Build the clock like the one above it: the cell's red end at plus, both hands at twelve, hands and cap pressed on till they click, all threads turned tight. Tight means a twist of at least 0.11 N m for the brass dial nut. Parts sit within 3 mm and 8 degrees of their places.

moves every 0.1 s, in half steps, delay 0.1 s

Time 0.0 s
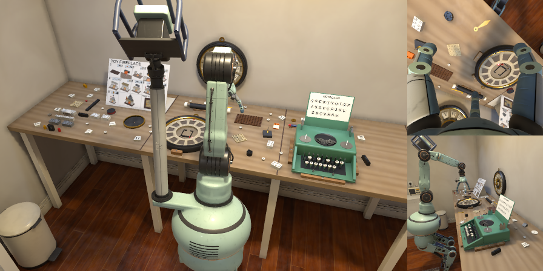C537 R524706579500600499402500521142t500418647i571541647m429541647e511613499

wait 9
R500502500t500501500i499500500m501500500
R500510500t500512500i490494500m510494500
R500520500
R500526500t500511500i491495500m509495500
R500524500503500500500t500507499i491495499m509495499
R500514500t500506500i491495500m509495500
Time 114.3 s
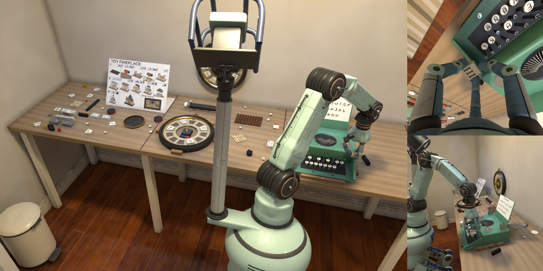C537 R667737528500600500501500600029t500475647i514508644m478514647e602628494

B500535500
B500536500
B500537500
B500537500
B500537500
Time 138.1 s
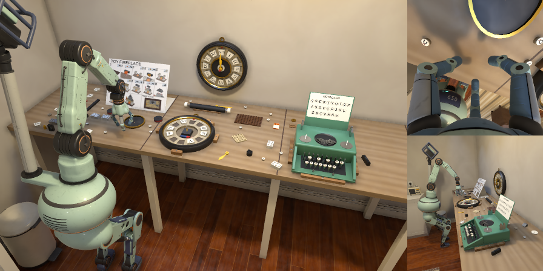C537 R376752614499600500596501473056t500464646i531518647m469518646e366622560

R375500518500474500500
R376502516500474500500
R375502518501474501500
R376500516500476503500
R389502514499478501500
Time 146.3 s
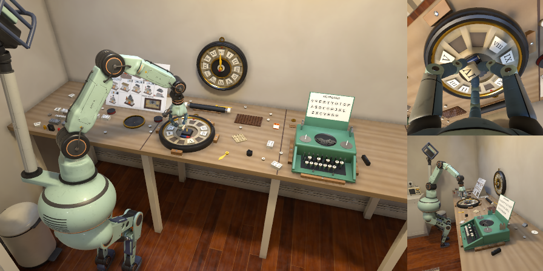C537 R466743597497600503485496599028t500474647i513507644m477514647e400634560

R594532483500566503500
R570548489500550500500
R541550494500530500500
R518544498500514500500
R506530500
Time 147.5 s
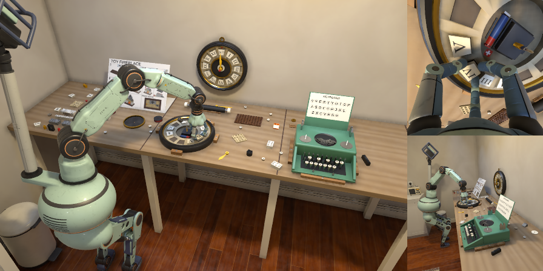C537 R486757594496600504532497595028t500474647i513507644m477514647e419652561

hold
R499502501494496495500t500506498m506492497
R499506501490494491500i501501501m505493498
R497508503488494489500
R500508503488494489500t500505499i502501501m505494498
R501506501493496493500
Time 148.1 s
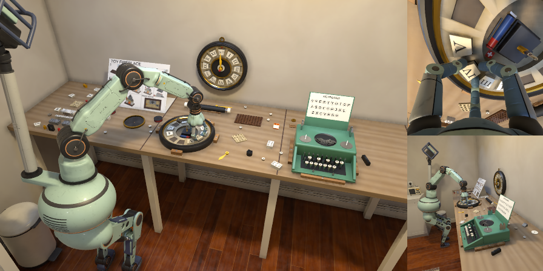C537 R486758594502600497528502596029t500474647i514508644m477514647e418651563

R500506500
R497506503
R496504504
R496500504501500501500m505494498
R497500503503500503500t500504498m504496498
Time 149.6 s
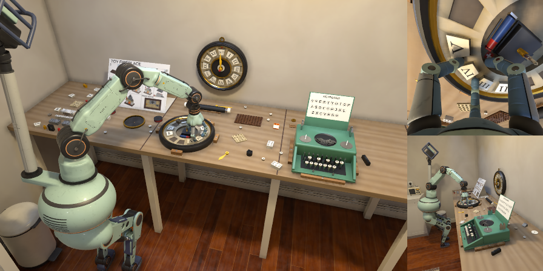C537 R486759595503600496527503596046t500468647i525515646m471517647e417651564

R500474500t500495500
R501468501t500496500
R500472500i502501500m499501500
R500482500
R500492500
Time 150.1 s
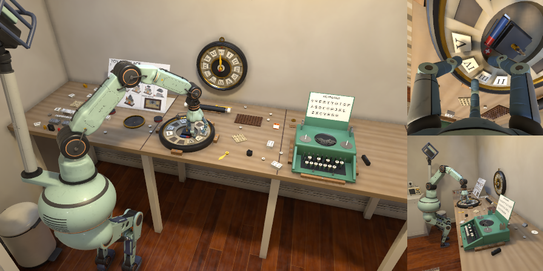C537 R485752595503600496527503596055t500464647i531518646m469518646e415648563

hold
hold
R500482500503500503500
R500464500504500504500
R501456499504500504500
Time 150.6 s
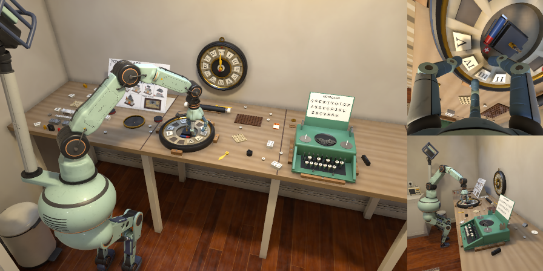C537 R485749595502600498527502596055t500464647i531518647m469518646e415648563

R501462499504498504500
R500478500
R500492500
hold
hold
hold
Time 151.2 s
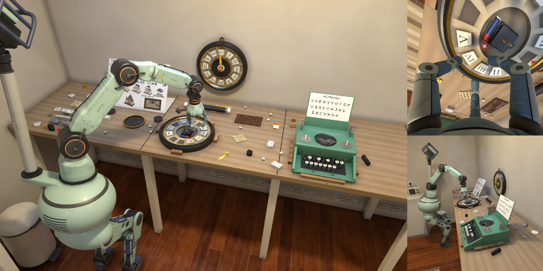C537 R486743595500600500526500597055t500464647i531518647m469518646e414645561

B502503500
B506508500
B511513500
B515519500
B519523500
B522527500
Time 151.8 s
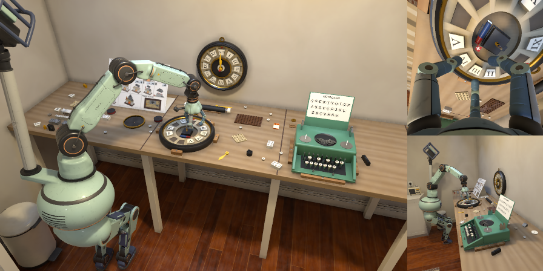C537 R482743600500600500526500597055t500464647i531518647m469518646e410645566

B525531500
B527534500
B529536500
B530537500
B529536500
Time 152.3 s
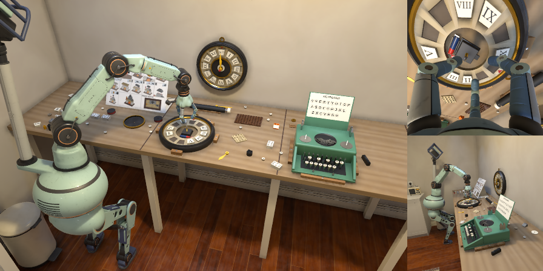C537 R469743618500600500526500597055t500464647i531518647m469518646e397645584

B528535500
B527534500
B525531500
B522528500
B519524500
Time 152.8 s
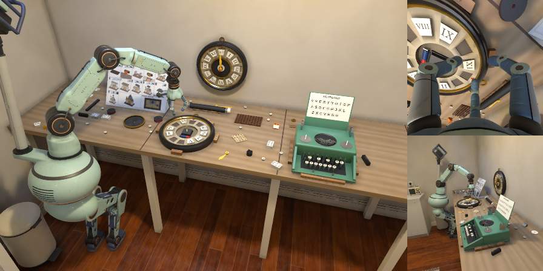C537 R454743640500600500526500597055t500464647i531518647m469518646e381645607

B516519500
B512514500
B507509500
hold
hold
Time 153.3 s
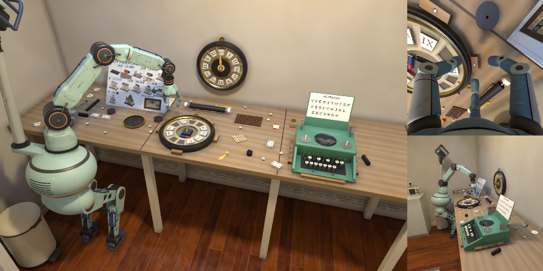C537 R448743649500600500526500597055t500464647i531518647m469518646e376645614

hold
hold
hold
R480498506
R460498514
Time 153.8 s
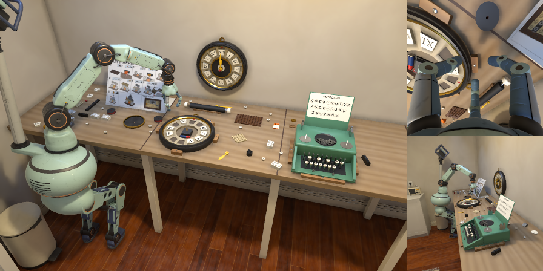C537 R448743648500600500526500596055t500464647i531518647m469518646e375644614

R426494527
R400492535
R384492540
R377492542
R374492545
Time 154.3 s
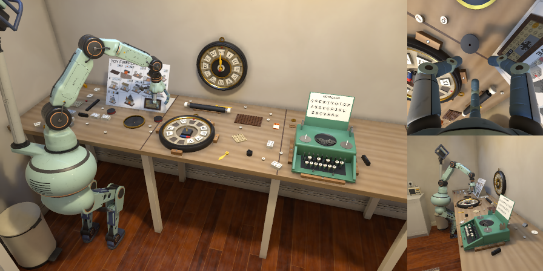C537 R427741656501600500526500597055t500464647i531518647m469518646e363636615

R377492545500502503500
R379492546
R377492547
R379492549
R377492550
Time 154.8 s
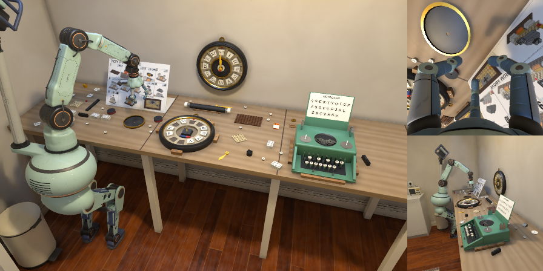C537 R393739667501600500527500596055t500464647i531518647m469518646e345627615

R377492550
R379492552
R379492554
R382492554
R382490557501502501500
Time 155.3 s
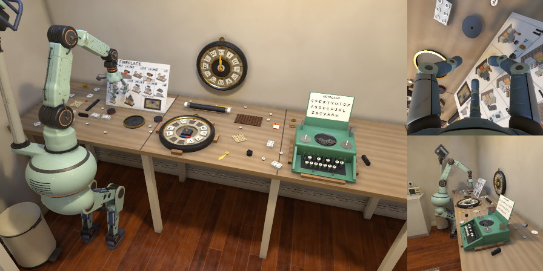C537 R360737681501600499527500596055t500464647i531518647m469518646e333624615

R382492560
R384494564
R388500565500500503500
R397516571
R404532577
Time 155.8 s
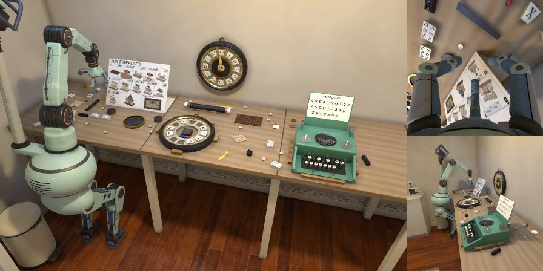C537 R329735697501600499528500596055t500464647i531518647m469518646e325627623

R416548583
R424560585
R435560579
R448552569
R465540547503500503500
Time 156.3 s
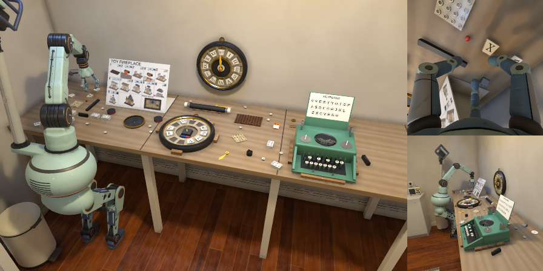C537 R305749720501600499528501596055t500464647i531518647m469518646e314648646

R485526525
R498512509
R500506503
hold
hold
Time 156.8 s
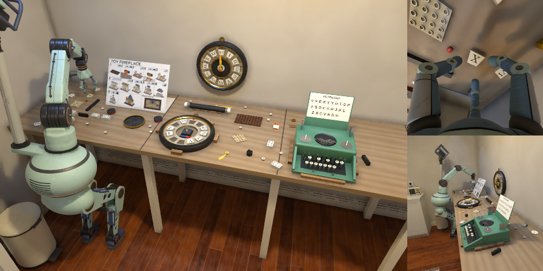C537 R301754725500600500528500596055t500464647i531518647m469518646e313651648

hold
hold
hold
R504508498500516497500
R508516497500534497500
R511528497500554494500
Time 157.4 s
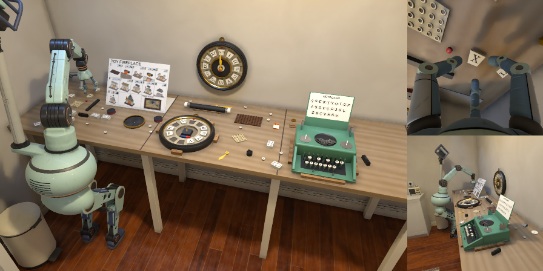C537 R302756724501600500539500592055t500464647i531518647m469518646e313652649

R515536495500564494500t500501500i499500500
R511536497500550494500t500505499i495497499m505497499
R507530498500530497500t500501500i499500500m500500501
R503520497501514499500t500504499i495497499m505497499
R501512499t500505500i496498500m504498500
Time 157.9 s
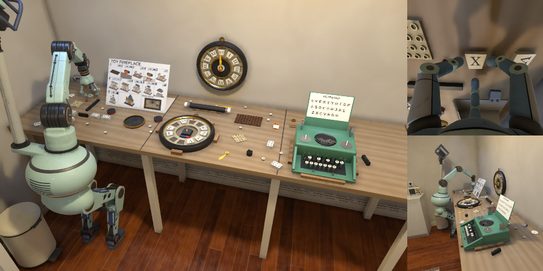C537 R305764724505600499571497571050t500467646i528516646m471517647e313656651

Rt500511500i491495500m510494500
Rt500511501i491495501m509495501
Rt500511500i491495500m510494500
Rt500501499i499498499m501500499
Rt500503497i495494496m502498497
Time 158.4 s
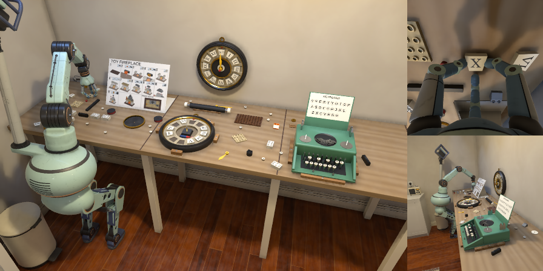C537 R305764724505600499571497571032t500476648i522516648m482510646e313656651

Rt500504497i494492496m502499498
Rt500508497i492492496m505497498
Rt500508498i494493497m504498499
hold
hold
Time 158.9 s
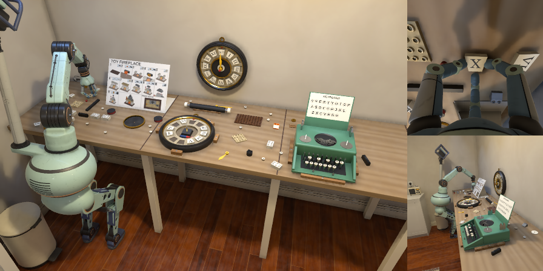C537 R305765724505600499571497571029t500475647i521515646m485508644e313656651

R500488500
R500474500i494491497
R501456496
R507442487
R521444465500504500500
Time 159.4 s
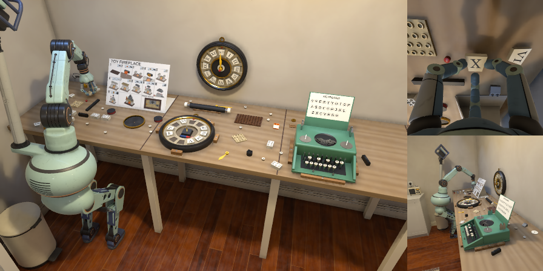C537 R305756722505600499571497571029t500476647i521515646m486508644e314651648

R539456440499506499500
R555470417499508499500
R564480401499508501500
R569484392499510501500
R572488392499510499500
